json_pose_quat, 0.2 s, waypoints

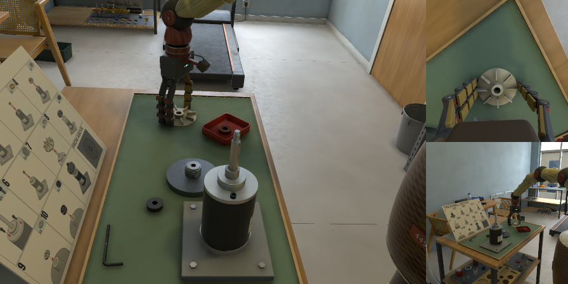R 588 -554 24, 0 0 -100, -71 -70 0, 98. Base. Camera 790 340 568, -27 -77 -57, -95 29 6
{"arm": {"position": [0.588, -0.554, 0.024], "rotation": [0.000, -0.923, 0.385, 0.000], "gripper": 0.098}, "base": [0.000, 0.000, 0.000]}

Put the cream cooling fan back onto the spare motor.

{"arm": {"position": [0.588, -0.554, 0.023], "rotation": [0.001, -0.923, 0.385, 0.000], "gripper": 0.093}}
